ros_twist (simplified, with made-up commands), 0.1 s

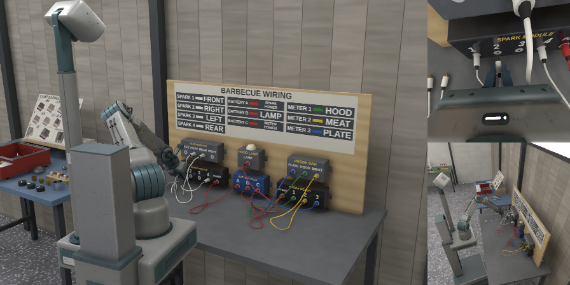R 717 210 51, 66 -12 -74, -18 -98 -1, 13. Camera -1039 -737 773, 88 40 -27, 41 -91 -2

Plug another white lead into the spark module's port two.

twist: {linear: {x: 0.030, y: -0.005, z: -0.002}, angular: {x: 0.03, y: -0.04, z: 0.01}}
gripper: {position: 0.000}
